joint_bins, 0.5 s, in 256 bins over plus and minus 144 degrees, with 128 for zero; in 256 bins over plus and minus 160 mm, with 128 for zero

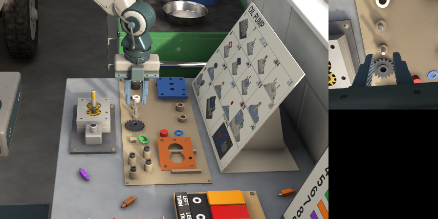R joints 2 22 -20 104 9 56 -114, 520 -144 58, 0 0 -100, 100 -1 0, 30. Torso joints 422. Base. Camera 431 -1311 766, 12 84 -53, 99 -11 5

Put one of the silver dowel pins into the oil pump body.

129 130 129 130 129 124 127 38 128 128 128 128
